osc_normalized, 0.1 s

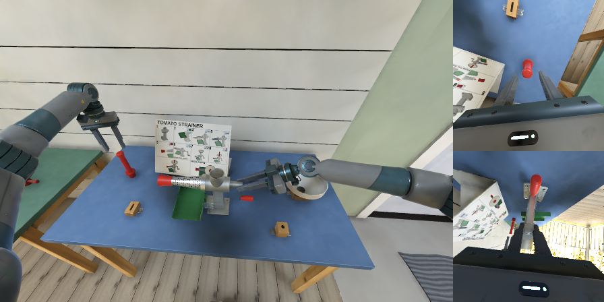R 547 -14 172, 3 87 -50, -100 0 -5, 25. L 688 591 213, 0 -1 -100, -40 92 0, 58. Base. Camera 141 8 689, 76 7 -64, 9 -100 0

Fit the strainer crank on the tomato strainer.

[0.000, 0.000, 0.000, 0.000, 0.000, 0.000, 0.22, 0.000, 0.000, 0.000, 0.000, 0.000, 0.000, 0.10, 0.000, 0.000, 0.000]
